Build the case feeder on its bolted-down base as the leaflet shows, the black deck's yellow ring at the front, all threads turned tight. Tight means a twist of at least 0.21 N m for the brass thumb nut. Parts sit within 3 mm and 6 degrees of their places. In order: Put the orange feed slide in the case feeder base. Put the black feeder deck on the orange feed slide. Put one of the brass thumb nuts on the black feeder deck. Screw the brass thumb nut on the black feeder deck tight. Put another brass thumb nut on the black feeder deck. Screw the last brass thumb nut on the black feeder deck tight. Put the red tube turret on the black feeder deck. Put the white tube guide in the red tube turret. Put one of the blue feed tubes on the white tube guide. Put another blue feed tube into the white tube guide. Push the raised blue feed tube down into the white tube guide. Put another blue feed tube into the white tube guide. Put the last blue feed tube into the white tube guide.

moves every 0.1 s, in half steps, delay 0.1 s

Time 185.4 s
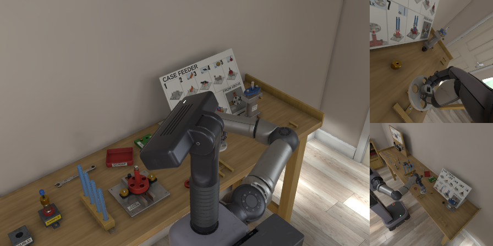C537 R521740543501600500571499571017t512524604i520553605m505554605r492536547e570696489

R383468437498458500500
R383468437498456500500e446468520
R383466437500456500500e442470521
R385466437500458500500
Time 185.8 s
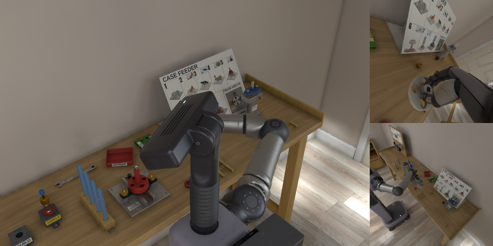C537 R501735532501600500550500587017t512524604i520553605m505554605r492536547e562690492

R385468437500458500500
R383468437500458500500
R383466437500458502500
R383466437500458502500e422470505
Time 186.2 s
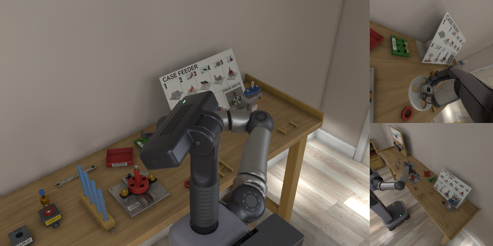C537 R481729521501600500526499596017t512524604i520553605m505554605r492536547e550683495

R385470437498458502500e422476503
R389476439498458500500e420480499
R402484447500464500500e428482497
R418492455500470500500e440488497
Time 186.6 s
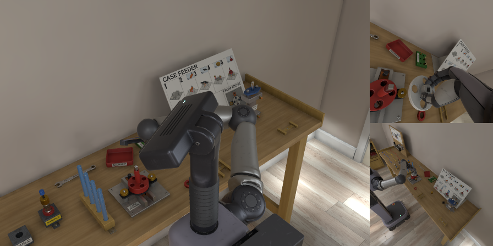C537 R461724510500600500501500600017t512524604i520553605m505554605r492536547e536678495

R442502467500478502500
R464512478500486500500
R482512488
R494506494500498500500
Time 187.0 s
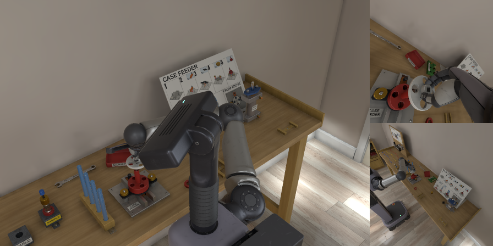C537 R449724503500600500486500599017t512524604i520553605m505554605r492536547e527677495

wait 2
R500498498
hold
R498504498
R498508498500498500500
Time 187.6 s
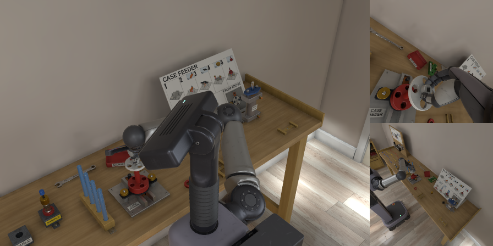C537 R448725503500600500485500599017t512524604i520553605m505554605r492536547e526677495

R498512498
R498512498
R498512498
R498512498
